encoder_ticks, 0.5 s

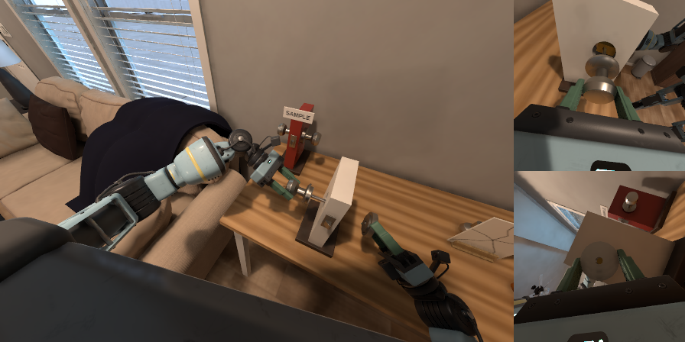R joints 0 23 4 114 -46 42 -42, 419 -218 161, 65 69 31, 55 -15 -82, 63. L joints 73 25 -58 82 -69 70 -63, 489 -6 167, -25 -84 -48, -97 25 5, 54. Torso joints 474. Base. Camera 146 20 575, 68 17 -71, 24 -97 0
2051,2306,2089,3340,1519,2525,1567,63,2883,2329,1394,2977,1266,2850,1329,54,474,0,0,2048

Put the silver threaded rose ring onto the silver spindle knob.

2051,2305,2089,3340,1519,2525,1567,53,2887,2282,1373,2979,1236,2813,1366,44,474,0,0,2048
